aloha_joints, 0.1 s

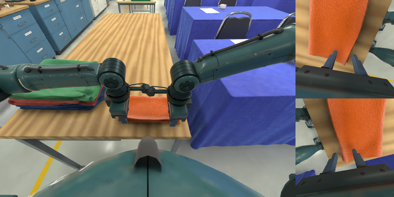R joints 110 29 -117 123 91 -67 1, 360 -93 836, 9 -2 -100, 100 0 9, 47. L joints 83 34 -89 121 78 -91 -4, 373 88 836, 9 0 -100, -100 1 -9, 47. Torso joints 298. Base. Head 0 48. Camera 108 0 1224, 67 0 -74, 0 -100 0
[1.449, 0.594, -1.547, 2.108, 1.370, -1.581, -0.066, 0.43, 1.928, 0.504, -2.051, 2.149, 1.590, -1.174, 0.010, 0.43, 0.298, 0.000, 0.000, 0.000, 0.000, 0.839]

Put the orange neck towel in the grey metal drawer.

[1.430, 0.592, -1.561, 2.102, 1.342, -1.567, -0.067, 0.43, 1.906, 0.496, -2.065, 2.145, 1.558, -1.160, 0.023, 0.43, 0.298, 0.000, 0.000, 0.000, 0.000, 0.838]
